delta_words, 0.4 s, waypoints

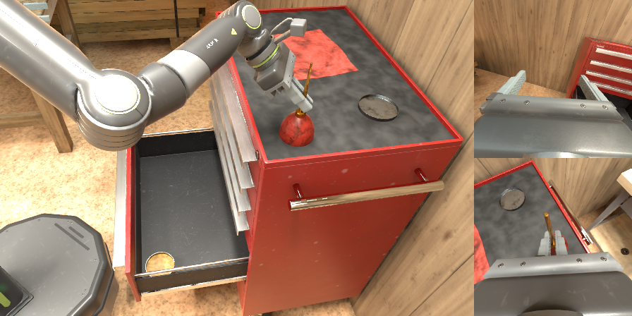R 160 465 598, 69 71 -15, -21 0 -98, 8. L -628 592 1212, 91 7 40, 41 -7 -91, 110. Camera 1150, 3 73 69, 100 -4 0

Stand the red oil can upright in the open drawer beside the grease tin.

R left 3 up 28 away 1 tipaway 0 close 8 L right 0 tipaway 0
